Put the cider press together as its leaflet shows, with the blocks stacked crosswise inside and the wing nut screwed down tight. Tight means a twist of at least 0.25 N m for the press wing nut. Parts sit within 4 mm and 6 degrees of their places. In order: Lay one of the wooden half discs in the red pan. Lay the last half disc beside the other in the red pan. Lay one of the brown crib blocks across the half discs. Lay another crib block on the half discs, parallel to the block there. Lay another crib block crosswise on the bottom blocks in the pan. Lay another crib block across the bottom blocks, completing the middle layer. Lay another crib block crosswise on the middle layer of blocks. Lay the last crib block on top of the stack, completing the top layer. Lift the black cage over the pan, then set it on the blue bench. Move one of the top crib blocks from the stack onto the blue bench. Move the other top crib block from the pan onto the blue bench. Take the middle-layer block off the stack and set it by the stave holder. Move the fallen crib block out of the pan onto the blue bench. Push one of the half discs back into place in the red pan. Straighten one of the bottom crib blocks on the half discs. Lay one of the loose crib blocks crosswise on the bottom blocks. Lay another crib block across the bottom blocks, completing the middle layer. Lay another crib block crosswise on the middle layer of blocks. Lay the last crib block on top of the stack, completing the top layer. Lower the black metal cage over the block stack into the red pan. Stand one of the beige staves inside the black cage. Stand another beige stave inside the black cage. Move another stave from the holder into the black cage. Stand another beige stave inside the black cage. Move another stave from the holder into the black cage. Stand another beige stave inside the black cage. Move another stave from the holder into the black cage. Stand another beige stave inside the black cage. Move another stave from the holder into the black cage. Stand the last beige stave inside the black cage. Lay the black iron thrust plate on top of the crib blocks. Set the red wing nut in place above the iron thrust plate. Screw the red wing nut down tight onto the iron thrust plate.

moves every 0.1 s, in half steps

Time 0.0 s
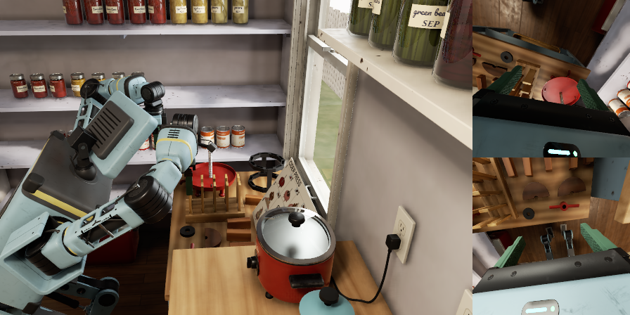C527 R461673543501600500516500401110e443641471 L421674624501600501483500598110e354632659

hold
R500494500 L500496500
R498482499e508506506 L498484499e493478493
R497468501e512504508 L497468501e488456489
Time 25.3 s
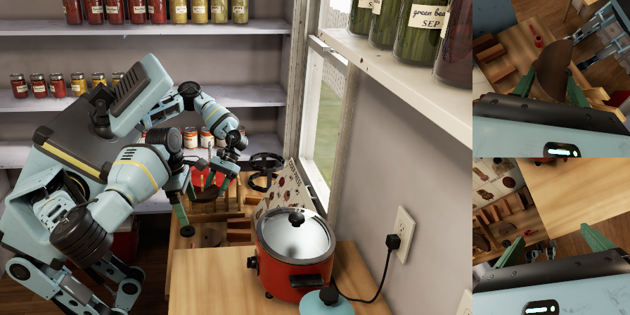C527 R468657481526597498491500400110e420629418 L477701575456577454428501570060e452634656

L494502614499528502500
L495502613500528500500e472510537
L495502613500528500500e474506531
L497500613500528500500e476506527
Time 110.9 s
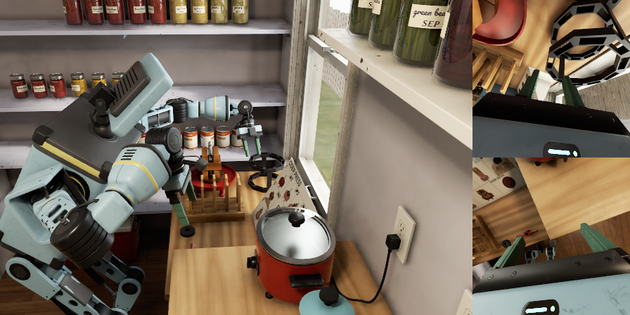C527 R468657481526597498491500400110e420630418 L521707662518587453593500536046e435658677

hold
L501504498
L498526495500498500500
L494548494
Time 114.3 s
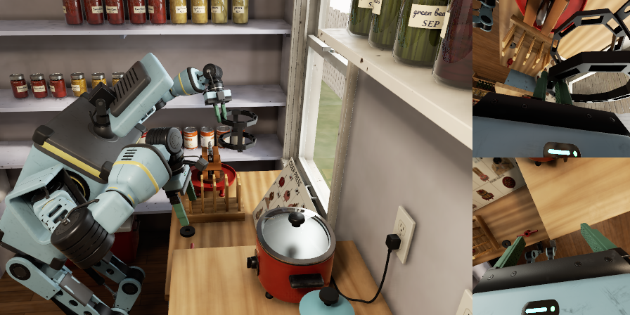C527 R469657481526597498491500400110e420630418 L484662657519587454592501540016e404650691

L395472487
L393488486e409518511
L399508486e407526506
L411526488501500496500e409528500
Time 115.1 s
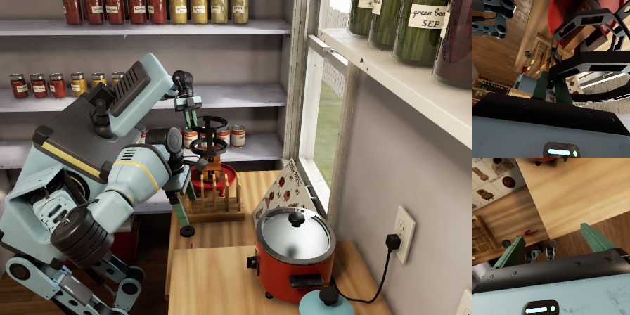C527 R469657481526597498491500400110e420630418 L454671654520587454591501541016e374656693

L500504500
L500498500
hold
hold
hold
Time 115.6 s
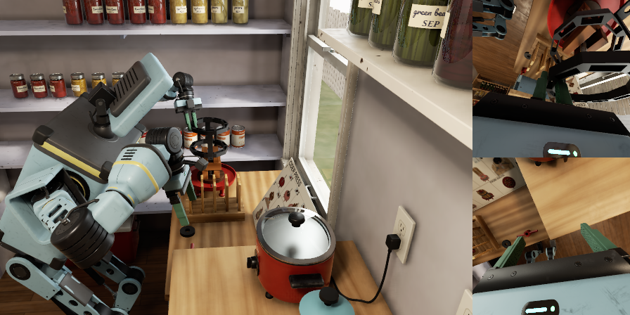C527 R469657481526597498491500400110e420630418 L454672654520587454591501541016e374656692

L498510506501500490500
L497524509503502486500
L497540509
L499550504502500494500
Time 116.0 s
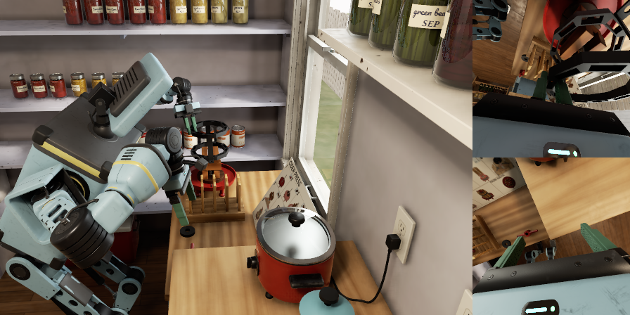C527 R468657481526597498491500400110e420630418 L454679655524586454592496539016e369658692

Re500500500 L500554500e480510495
L500554500e483510494
L500554500e489504494
L499554502e489502494
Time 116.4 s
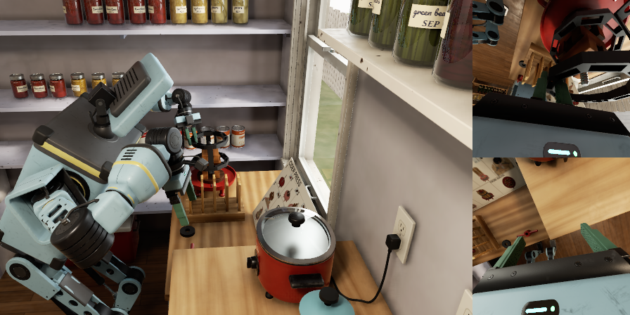C527 R468657481526597498491500400110e420630418 L454691655524586454592496539016e365659691

L499548502e493502495
L499542502e493502495
L500538500503498499500
L502528501
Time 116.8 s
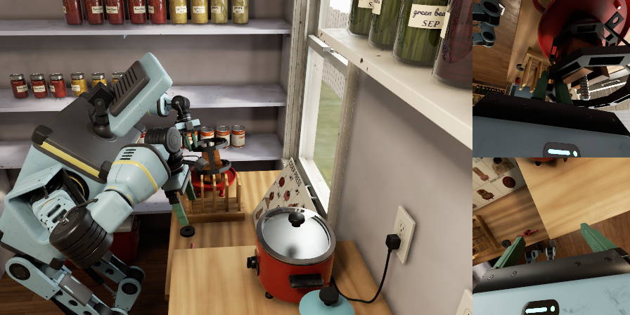C527 R468657481526597498491500400110e420630418 L454699655525585454591495540016e363659690

L501518498
L503500499
hold
hold
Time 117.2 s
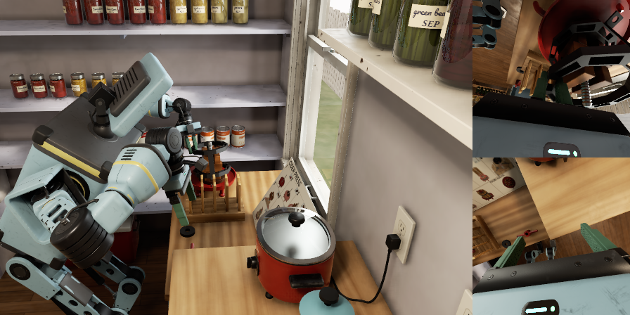C527 R468657481526597498491500400110e420630418 L454701655524586455592496540016e364659690

hold
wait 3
L500494500
hold
hold
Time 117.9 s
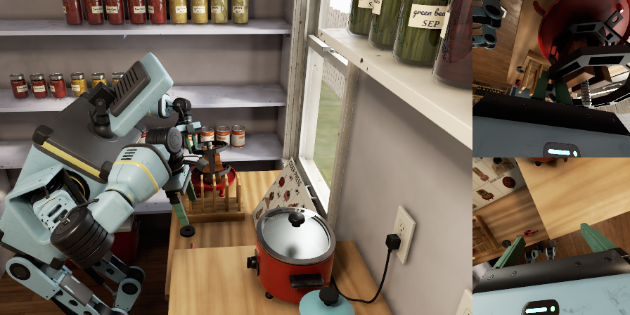C527 R469657481526597498491500400110e420630418 L454700655524586455592496540016e364659690

hold
L500498500503500497500
L501500498508500501500
L499500497514500503500
L501502498515498505500
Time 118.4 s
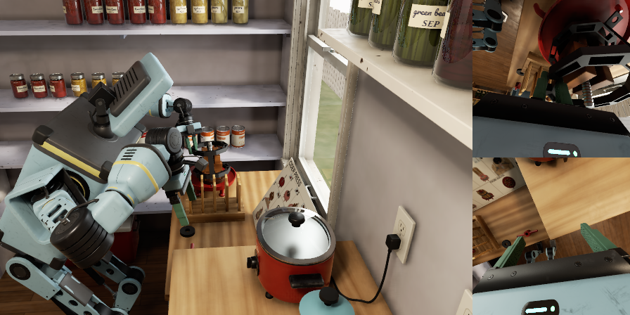C527 R468657481526597498491500400110e420630418 L454701654522588458592496539016e366658691

L500502500515498505500
L499504502517498506500
L499504502516496503500
L501506504510496501500
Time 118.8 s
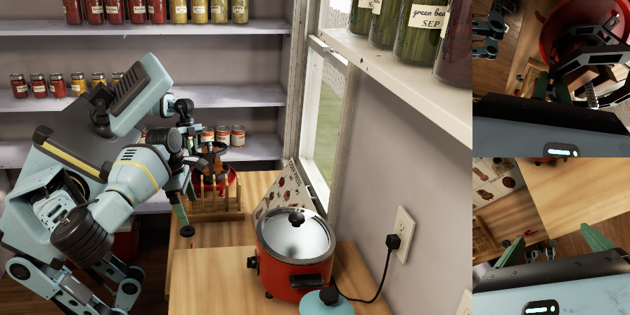C527 R469657481526597498491500400110e420630418 L454702653518593467592496539016e369656692

L500510506
L499512508
L499514508
L499498504501498498500
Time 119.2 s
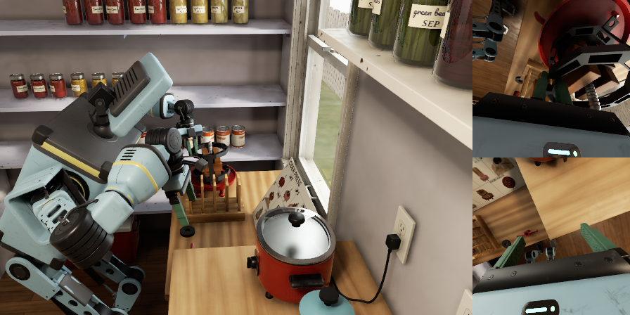C527 R468657481526597498491500400110e420630418 L454703653518593468592495538016e369656692

L500496506
hold
hold
hold
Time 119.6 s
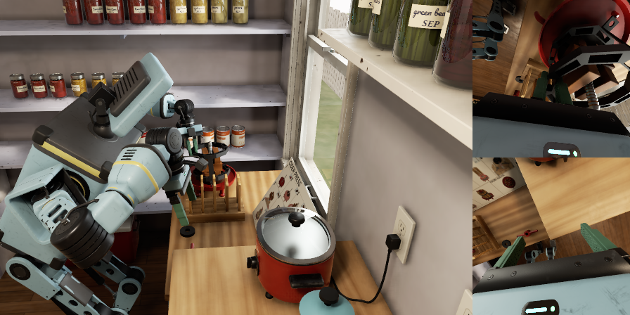C527 R468657481526597498491500400110e420630418 L454703653518593467592496538016e369656692

hold
L500500506506496502500
L499504510514492507500
L498506512518490508500
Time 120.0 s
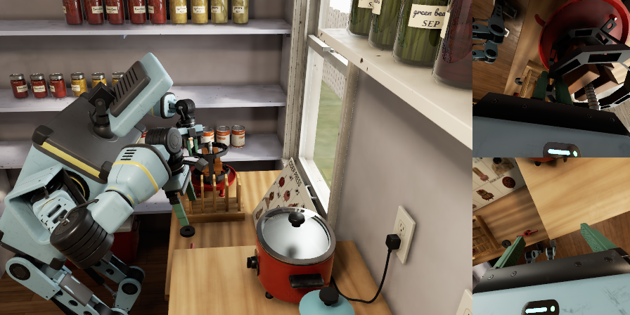C527 R468657481526597498491500400110e420630418 L454703653515595472592497539017e371655692

L498510512513492506500
L499514510
L499498502499500496500
hold
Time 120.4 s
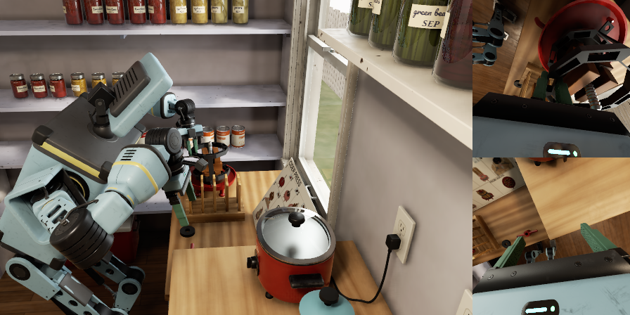C527 R468657481526597498491500400110e420630418 L454703653515595474592496539016e372655692

L501498503
hold
hold
hold
L501492504
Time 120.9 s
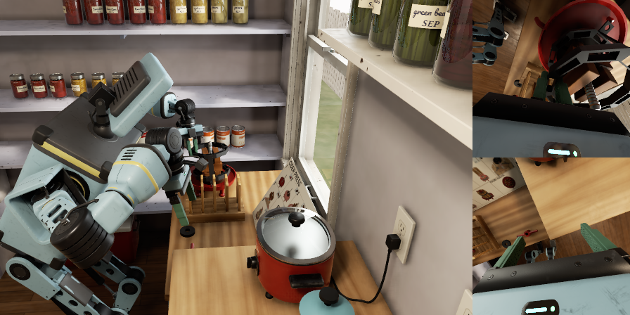C527 R468657481526597498491500400110e420630418 L454703653515595474592496539016e372655692

L501486504
hold
hold
hold
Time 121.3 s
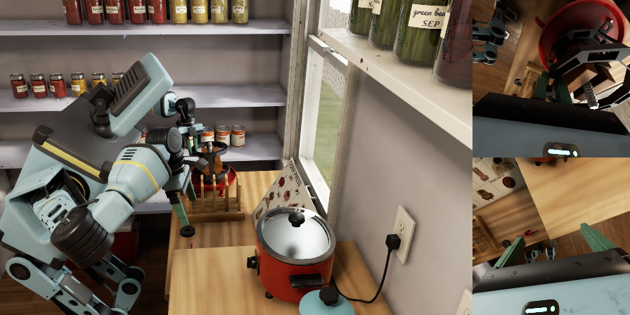C527 R468657481526597498491500400110e420630418 L454701654515595473592497540016e372655692

hold
hold
L501496503508498501500
L502500505518496508500
L502504505520496509500
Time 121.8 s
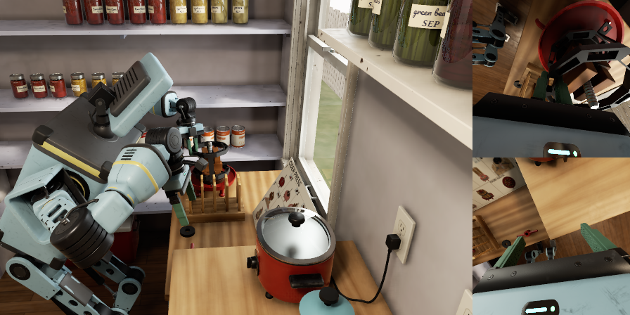C527 R468657481526597498491500400110e420630418 L454701654512597478592498540016e375654693

L502508507
L499510508
L499512508504496499500
L499498502501500496500
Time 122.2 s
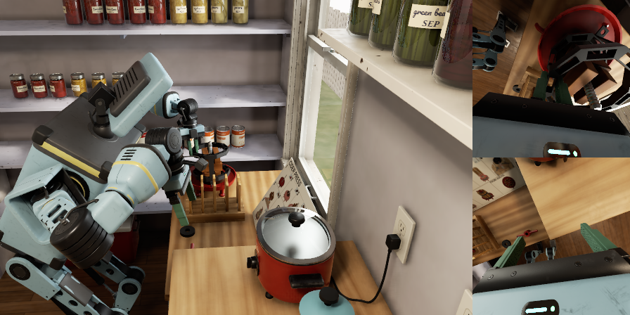C527 R468657481526597498491500400110e420630418 L454703654511598482592497540016e377654693

L501496504503498499500
hold
hold
L499498504
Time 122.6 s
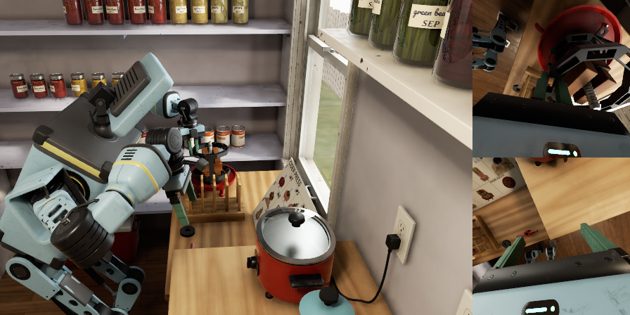C527 R469657481526597498491500400110e420630418 L455702654510598482592498539016e377654693

hold
hold
L498494506504496499500
L498488506
L499486504
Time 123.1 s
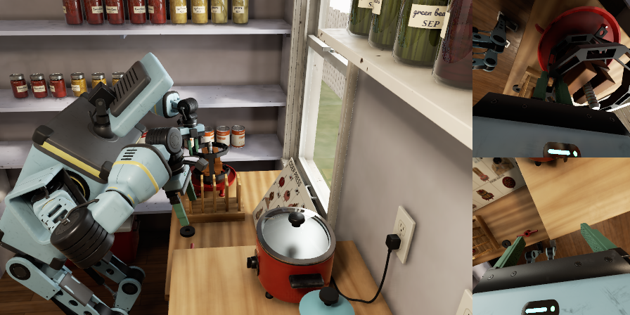C527 R469657481526597498491500400110e420630418 L454702654510598482592498540016e377654693

hold
hold
hold
hold
L499498502504500499500
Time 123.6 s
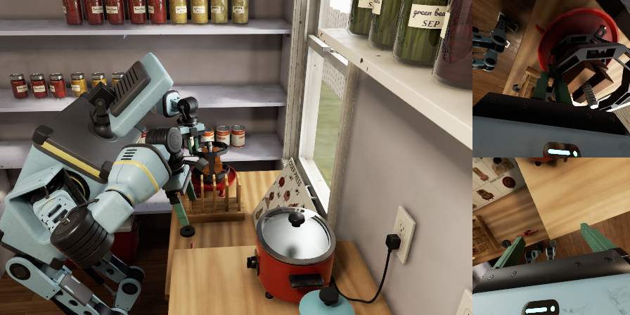C527 R469657481526597498491500400110e420630418 L454701654510598483591498541016e377654693

L499500504516500503500
L500504506523500506500
L500508506518500504500
L501510504
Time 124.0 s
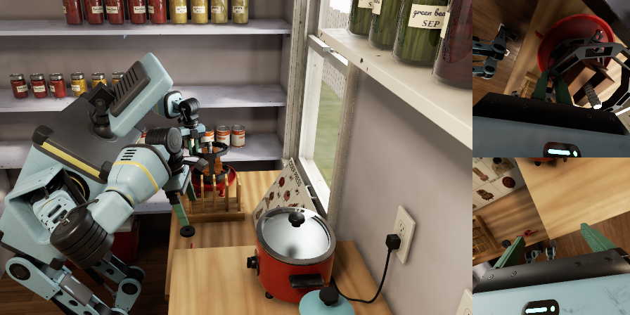C527 R469657481526597498491500400110e420630418 L454702654506600492592497539016e381653693

L500510506504498499500
L500512506
L500516506
L501498504501498498500
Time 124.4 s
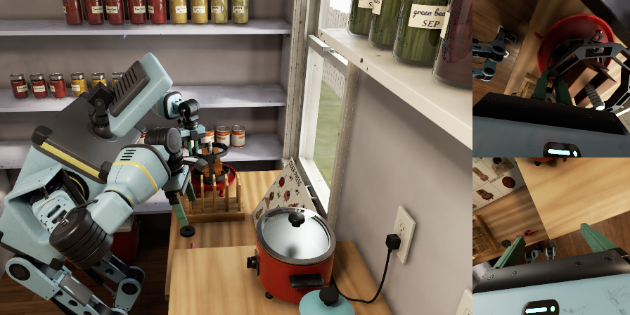C527 R468657481526597498491500400110e420630418 L454703654506600494592496539016e381653693

hold
hold
hold
hold
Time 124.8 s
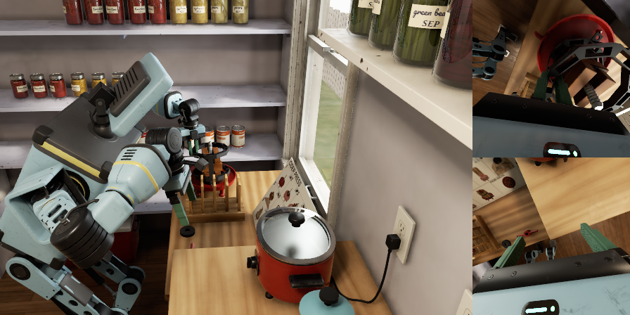C527 R468657481526597498491500400110e420630418 L454702654506600492592497539016e381653693

hold
L500492506504498499500
L502486507
hold
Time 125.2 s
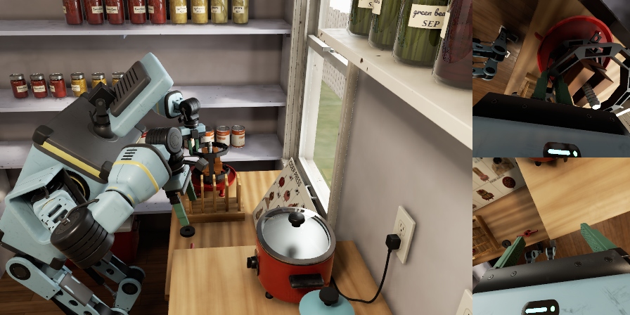C527 R469657481526597498491500400110e420630418 L454701655505600493592498539016e382653693

L501492503
L499494502503498497500
hold
hold
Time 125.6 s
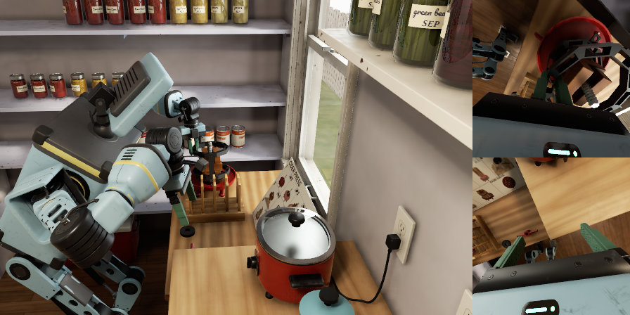C527 R469657481526597498491500400110e420630418 L454701655505600493592498539016e382653693

L499498502504500499500
L501500504514500503500
L502502507523498506500
L502506507520498503500
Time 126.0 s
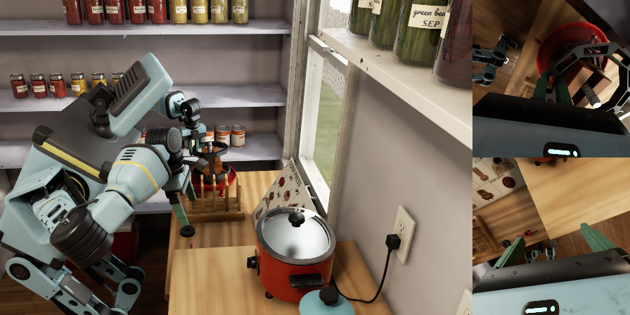C527 R468657481526597498491500400110e420630418 L455701655502600502592497539016e386652693

L502510505
L499510504504498499500
L499496502501500498500
L499496504501498498500
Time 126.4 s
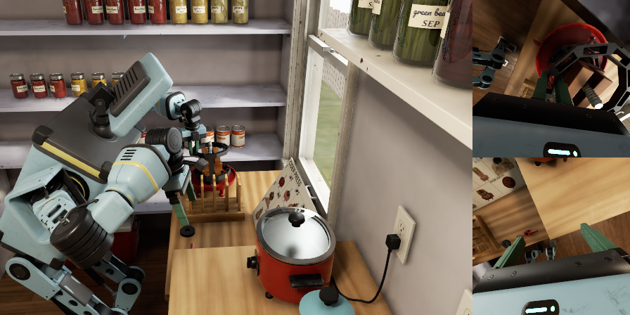C527 R468657481526597498491500400110e420630418 L454702655502600504592497538016e387652693

hold
hold
hold
hold
L501490503504498499500
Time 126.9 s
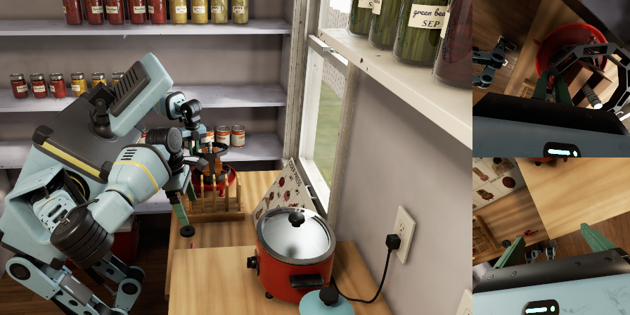C527 R469657481526597498491500400110e420630418 L454702655502600503592497538016e386652693

L500484500
hold
hold
L500496500
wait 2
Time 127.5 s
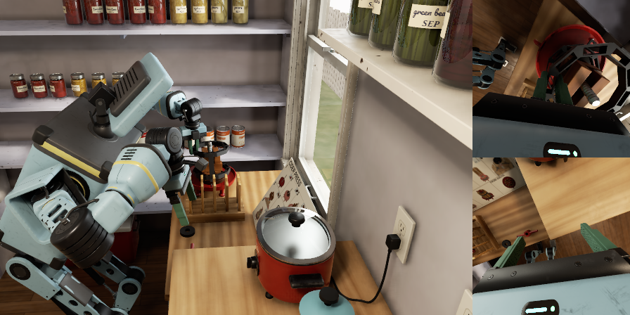C527 R469657481526597498491500400110e420630418 L454700655501600505592497539016e388652693

L500498500504500499500
L499500502510500501500
L499500504514500503500
L498502506516498503500
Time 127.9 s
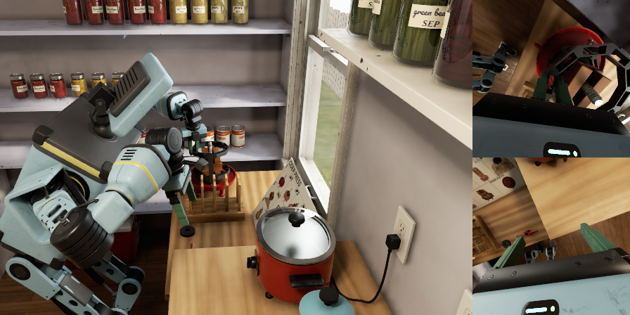C527 R468657481526597498491500400110e420630418 L454701655499599510592497538016e390652693

L498504506514498503500
L500508506
L499512508
L499514508504496499500
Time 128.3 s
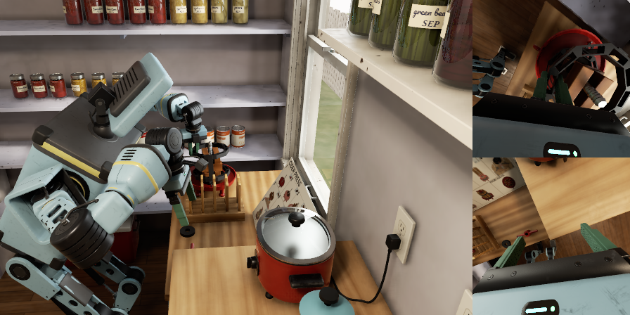C527 R468657481526597498491500400110e420630418 L454702655498599514593497537016e392652693

L500512506
L501496504503498499500
hold
hold
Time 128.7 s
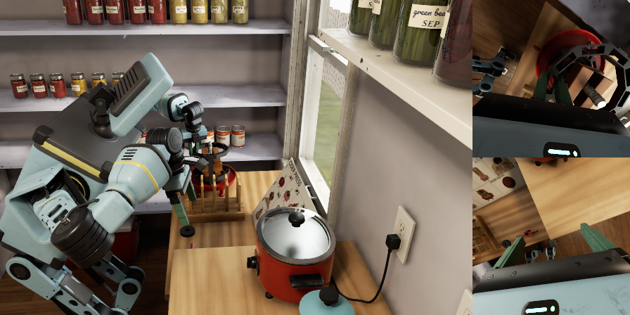C527 R469657481526597498491500400110e420630418 L454702655498599513593497537016e392652693

hold
hold
hold
L500492506504496499500
L500486506
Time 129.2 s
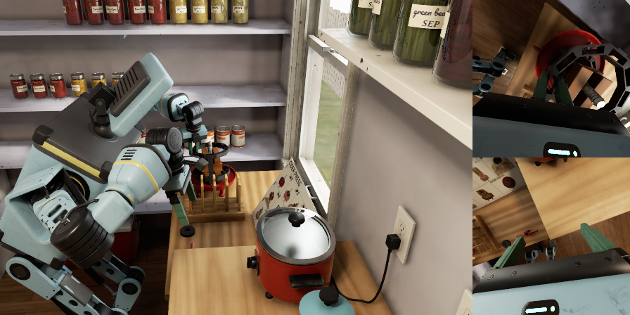C527 R469657481526597498491500400110e420630418 L454702656497599514593497537016e392652693

L501486504
hold
hold
hold
hold
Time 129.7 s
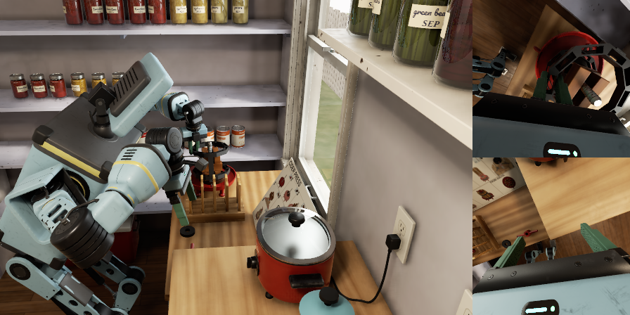C527 R469657481526597498491500400110e420630418 L454701656497599514592497538016e393652693

L503494499504498499500
L504492495508498501500
L505490493510500501500
L505490493510500501500
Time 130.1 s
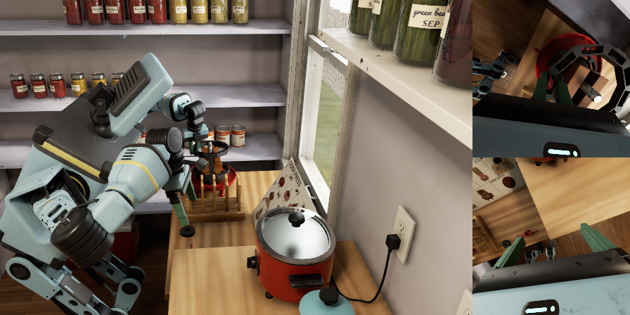C527 R469657481526597498491500400110e420630418 L455700655494598519592498539016e396653693

L505490493508502501500
L505492493508502501500
hold
L501496498503500499500
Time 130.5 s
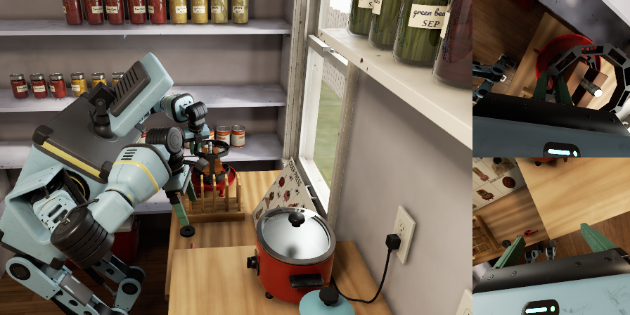C527 R469657481526597498491500400110e420630418 L455699654492597524592498538016e401653692

hold
L500494500
hold
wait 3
L500498500
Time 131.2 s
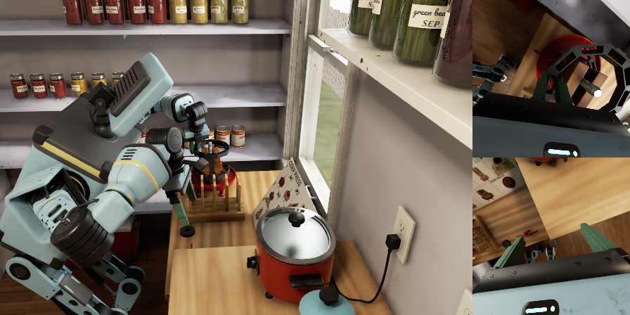C527 R469657481526597498491500400110e420630418 L455699654492597524592498538016e401653692

hold
L501498498
hold
hold
